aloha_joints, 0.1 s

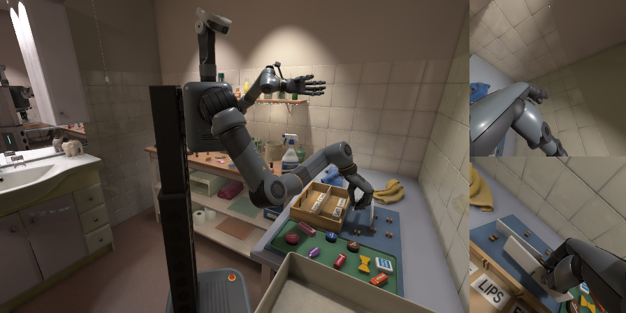R joints 21 25 -29 95 3 -90 71, 599 -217 111, -7 7 -100, 79 -60 -10, 0, tips 16 40 123, 24 55 125, 6 53 124, -13 51 121. L joints 39 62 -10 137 -147 64 -21, 532 66 568, 59 -79 14, -79 -54 30, 96, tips 17 13 122, 29 -106 123, 6 -107 125, -18 -107 121. Torso joints 764. Base. Camera 32 -875 552, 13 94 -32, 99 -14 -1
[0.679, 1.089, -0.172, 2.396, -2.558, 1.112, -0.371, 1.00, 0.017, 0.013, 0.122, 0.029, -0.106, 0.123, 0.006, -0.107, 0.125, -0.018, -0.107, 0.121, 0.374, 0.433, -0.514, 1.665, 0.052, -1.562, 1.234, 0.00, 0.016, 0.040, 0.123, 0.024, 0.055, 0.125, 0.006, 0.053, 0.124, -0.013, 0.051, 0.121, 0.764, 0.000, 0.000, 0.000]

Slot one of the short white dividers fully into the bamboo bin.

[0.680, 1.089, -0.172, 2.398, -2.558, 1.114, -0.371, 1.00, 0.017, 0.013, 0.122, 0.029, -0.106, 0.124, 0.006, -0.107, 0.125, -0.018, -0.107, 0.121, 0.365, 0.479, -0.498, 1.750, 0.102, -1.543, 1.119, 0.00, 0.021, 0.074, 0.105, 0.022, 0.032, 0.114, 0.006, 0.044, 0.118, -0.012, 0.044, 0.118, 0.764, 0.000, 0.000, 0.000]
